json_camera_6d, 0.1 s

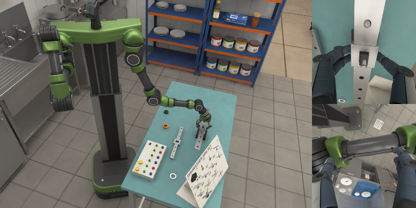R -526 -217 1384, -3 73 68, 17 67 -72, 126, tips 0 -75 146, 12 74 147, -12 74 147. L 381 190 2018, -3 73 68, 95 24 -21, 46, tips 0 31 145, 12 -31 146, -12 -31 147. Base. Camera 2451, 3 -74 -68
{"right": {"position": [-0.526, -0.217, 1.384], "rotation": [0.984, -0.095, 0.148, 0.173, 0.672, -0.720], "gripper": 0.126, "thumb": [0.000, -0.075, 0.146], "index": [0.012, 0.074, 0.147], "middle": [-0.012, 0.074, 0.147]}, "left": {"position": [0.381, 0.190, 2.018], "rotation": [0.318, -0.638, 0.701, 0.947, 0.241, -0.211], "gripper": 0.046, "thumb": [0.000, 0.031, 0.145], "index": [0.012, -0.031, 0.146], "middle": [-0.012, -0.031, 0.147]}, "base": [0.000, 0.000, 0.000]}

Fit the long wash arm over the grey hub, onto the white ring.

{"right": {"position": [-0.526, -0.217, 1.384], "rotation": [0.984, -0.095, 0.148, 0.173, 0.673, -0.720], "gripper": 0.126, "thumb": [0.000, -0.075, 0.146], "index": [0.012, 0.074, 0.147], "middle": [-0.012, 0.074, 0.147]}, "left": {"position": [0.381, 0.194, 2.023], "rotation": [0.318, -0.638, 0.701, 0.947, 0.240, -0.211], "gripper": 0.031, "thumb": [0.000, 0.002, 0.134], "index": [0.012, -0.006, 0.139], "middle": [-0.012, -0.005, 0.139]}, "base": [0.000, 0.000, 0.000]}
